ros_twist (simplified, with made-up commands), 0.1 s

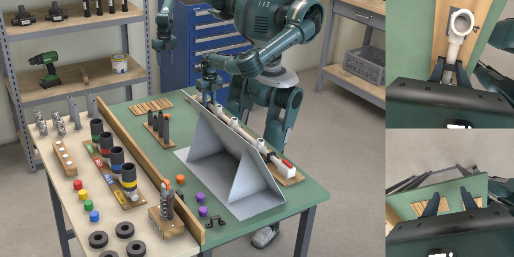R 269 -380 150, -1 0 -100, -96 27 1, 50. L 261 -90 40, 0 1 -100, -96 28 0, 30. Base. Camera 1554 1146 997, -59 -61 -52, -72 69 1

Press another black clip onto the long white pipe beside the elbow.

right_twist: {linear: {x: 0.000, y: 0.000, z: 0.000}, angular: {x: 0.00, y: 0.00, z: 0.00}}
right_gripper: {position: 0.050}
left_twist: {linear: {x: 0.000, y: 0.000, z: 0.000}, angular: {x: 0.00, y: 0.00, z: 0.00}}
left_gripper: {position: 0.000}
cmd_vel: {linear: {x: 0.000, y: 0.000}, angular: {z: 0.00}}
